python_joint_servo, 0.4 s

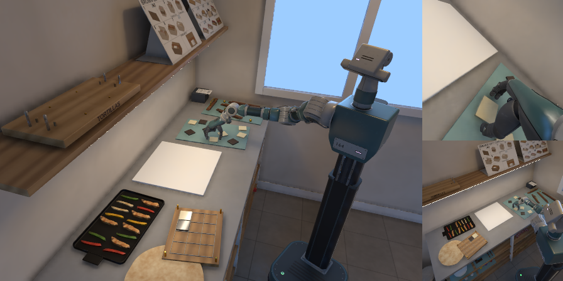R joints -47 37 71 70 66 -51 -17, 61 -762 30, 1 0 -100, 60 -80 0, 63, tips 15 8 124, 24 85 126, 6 86 125, -10 40 66, -22 39 60. Torso joints 795. Base. Camera 1265 270 1009, -64 -56 -53, -67 74 3
arm.servo_j([-0.821, 0.643, 1.242, 1.223, 1.157, -0.897, -0.305])
arm.gripper.move(0.063)
arm.move_thumb(0.015, 0.008, 0.124)
arm.move_index(0.024, 0.085, 0.126)
arm.move_middle(0.006, 0.086, 0.125)
arm.move_ring(-0.010, 0.040, 0.066)
arm.move_little(-0.022, 0.039, 0.060)
torso.move(0.795)
base.move(0.000, 0.000, 0.000)

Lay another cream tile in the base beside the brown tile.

arm.servo_j([-0.804, 0.641, 1.227, 1.202, 1.158, -0.882, -0.323])
arm.move_thumb(0.015, 0.009, 0.124)
arm.move_index(0.024, 0.086, 0.126)
arm.move_middle(0.006, 0.085, 0.125)
arm.move_little(-0.021, 0.040, 0.059)
